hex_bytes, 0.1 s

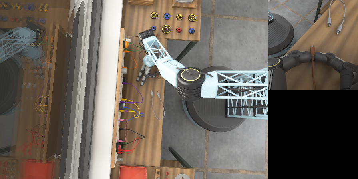R 155 1458 224, 27 68 -68, -88 -12 -47, 5, tips 0 -16 157, 30 123 159, 0 12 159, -30 123 158. Base. Camera 1467, 1 100 9, 100 -1 0

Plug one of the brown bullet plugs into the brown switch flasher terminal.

800800800800800800FFF8008008008007DC8178008008008007D481E800800800
